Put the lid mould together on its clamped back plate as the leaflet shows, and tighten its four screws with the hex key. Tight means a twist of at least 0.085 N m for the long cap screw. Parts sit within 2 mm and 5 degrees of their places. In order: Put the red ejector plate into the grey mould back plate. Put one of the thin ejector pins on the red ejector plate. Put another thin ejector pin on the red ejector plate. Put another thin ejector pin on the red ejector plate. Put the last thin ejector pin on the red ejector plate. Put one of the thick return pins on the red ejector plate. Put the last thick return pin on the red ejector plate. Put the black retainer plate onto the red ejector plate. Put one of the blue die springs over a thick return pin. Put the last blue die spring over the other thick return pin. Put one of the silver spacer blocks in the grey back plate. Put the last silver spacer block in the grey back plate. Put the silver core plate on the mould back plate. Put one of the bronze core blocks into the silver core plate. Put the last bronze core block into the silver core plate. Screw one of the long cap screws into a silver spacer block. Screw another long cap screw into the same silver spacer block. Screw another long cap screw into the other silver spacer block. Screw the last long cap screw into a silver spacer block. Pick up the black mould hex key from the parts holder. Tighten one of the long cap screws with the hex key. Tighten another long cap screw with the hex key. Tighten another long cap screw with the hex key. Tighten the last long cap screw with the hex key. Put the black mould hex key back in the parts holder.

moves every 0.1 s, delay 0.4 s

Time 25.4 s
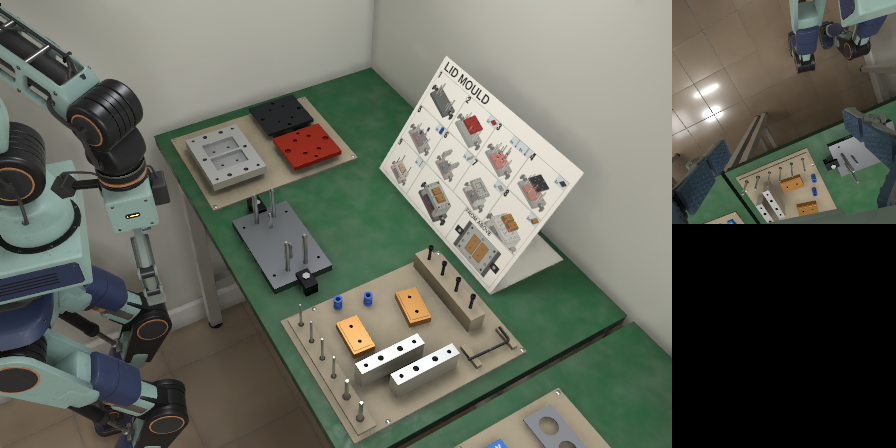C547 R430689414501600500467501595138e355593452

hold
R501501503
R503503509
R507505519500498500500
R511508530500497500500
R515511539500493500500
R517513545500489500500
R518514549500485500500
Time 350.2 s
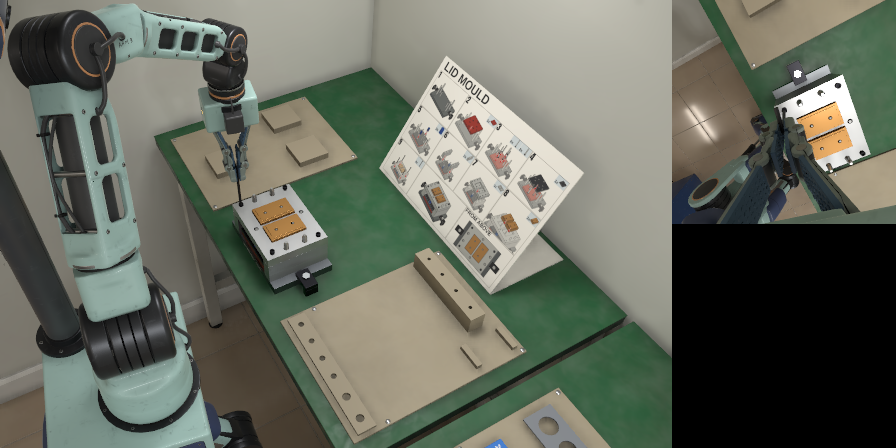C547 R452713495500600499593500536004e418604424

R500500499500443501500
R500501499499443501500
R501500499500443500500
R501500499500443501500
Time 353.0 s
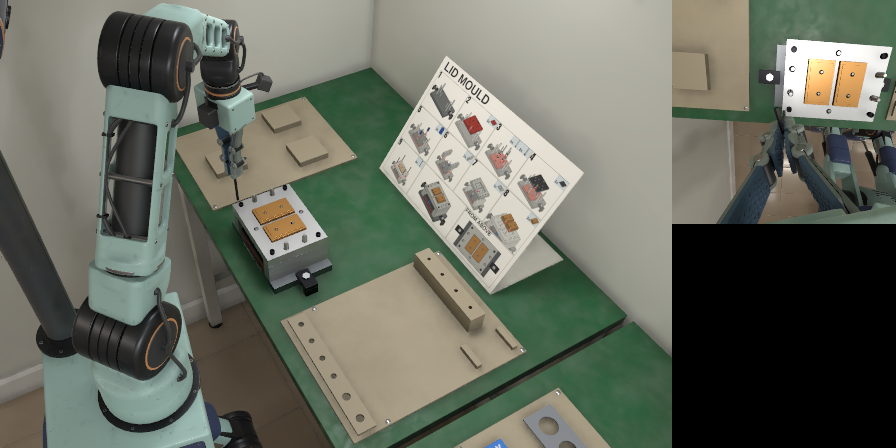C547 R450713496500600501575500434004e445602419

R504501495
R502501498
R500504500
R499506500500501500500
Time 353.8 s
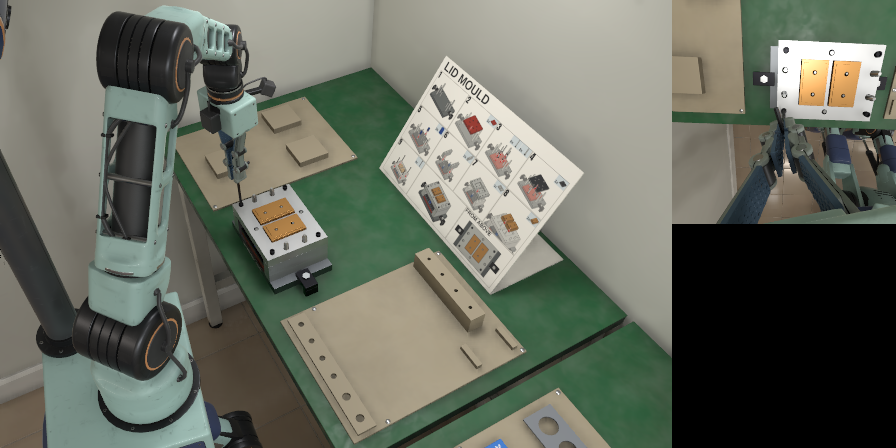C547 R452714495501600501573500432004e445601418

R500501500500556499500
R500501500500558499500
R500501500500558500500
R500501500500558500500
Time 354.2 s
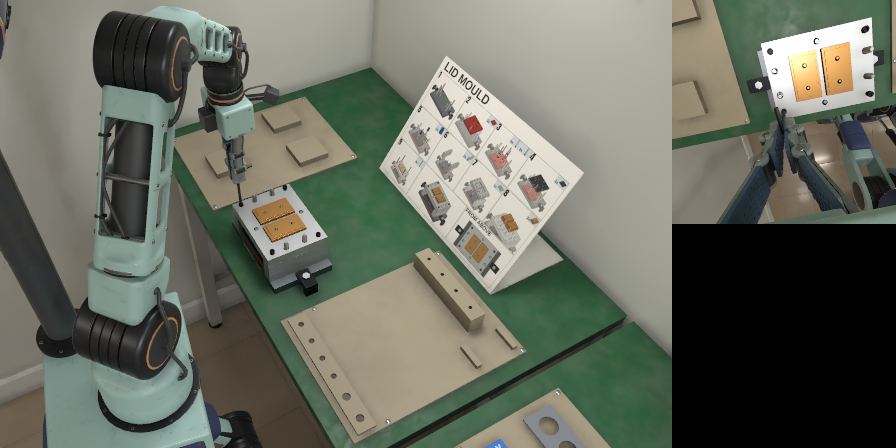C547 R452714495501600501545501411004e444601418

R500501500500558500500
R500501500500557500500
R500501500500558499500e488501504
R500501500500557499500
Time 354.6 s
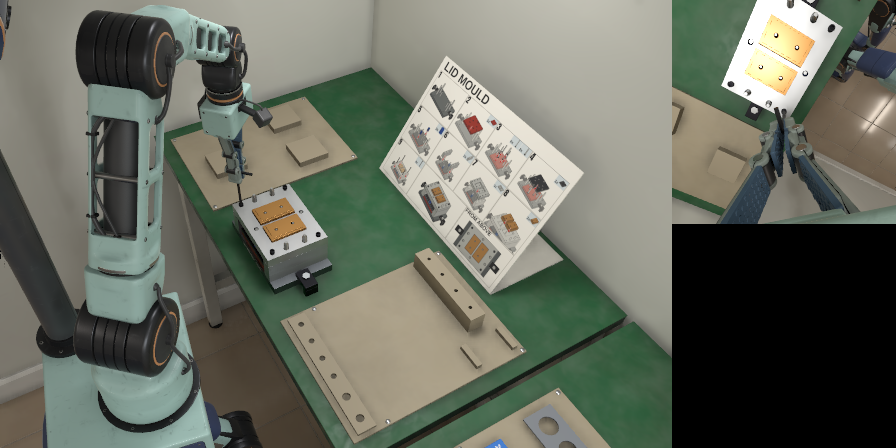C547 R452714495501600501461501408004e439601419

R500501500500558499500
R501501500500557500500
R501501500500558500500
R500501499500557499500
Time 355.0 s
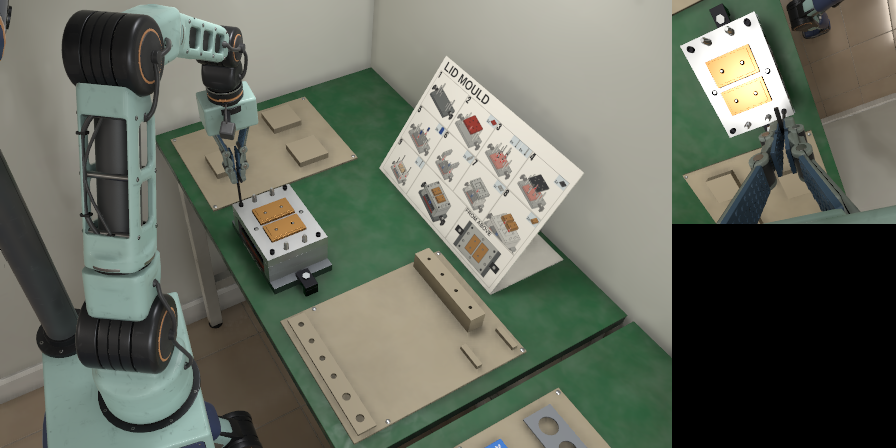C547 R451714495501600500404501471004e435601420

R500501499500557499500e487502504
R500501499500557499500
R500501500499558500500
R500501500499557500500
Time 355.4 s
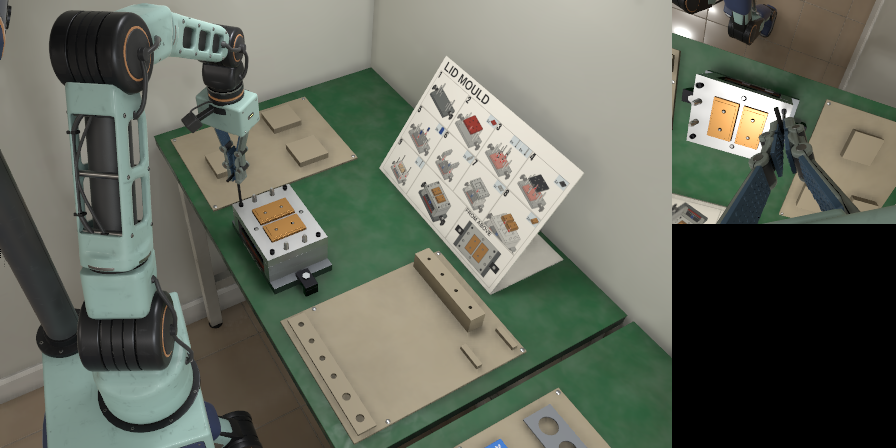C547 R452714495501600500416501555004e432602421

R500501500500558499500
R500501499500557499500
R500501499500557499500e485504504
R500501500500558499500
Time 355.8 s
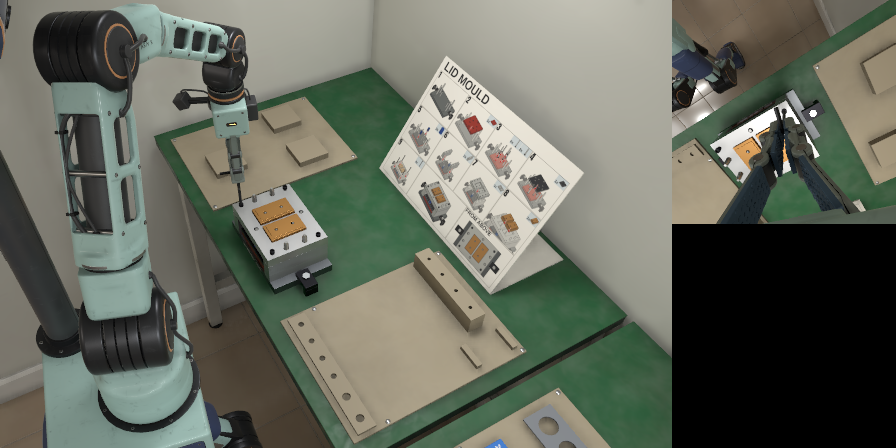C547 R452715495500600499488501599004e427603422

R500501500499557499500
R500501500500553499500
R500501500500533499500
hold
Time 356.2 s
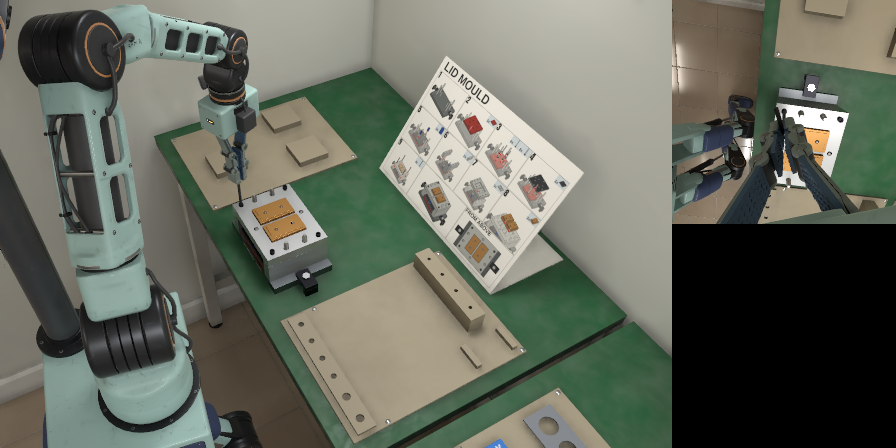C547 R452715495500600500568500573004e422604423

R501501500499502500500
hold
hold
R500500499500494500500
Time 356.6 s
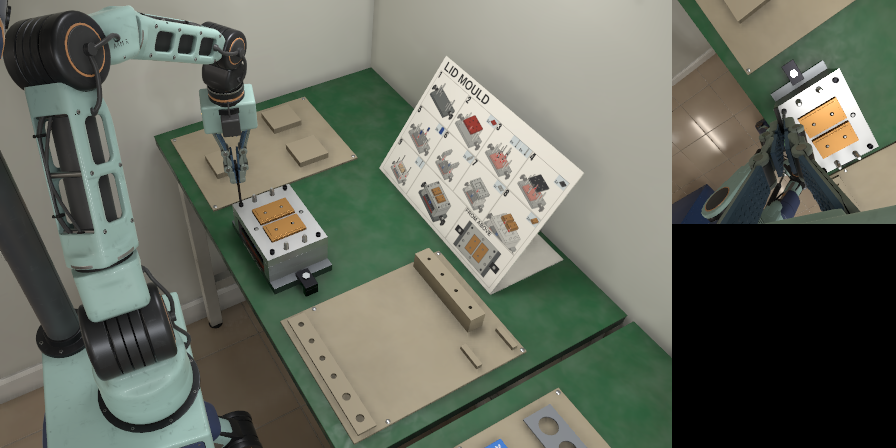C547 R451715495500600500598500519004e417605425

R500500499500490500500
R500497500
R500495500499495500500
R500495500499482500500
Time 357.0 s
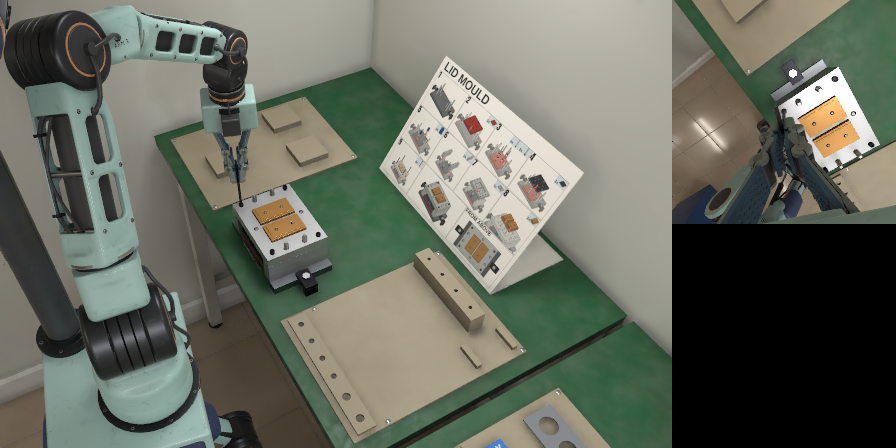C547 R452715495500600500598500520004e417605425

R500497500500466500500
R500498500500453501500e509496496
R499499499500446501500
R499500499500443501500
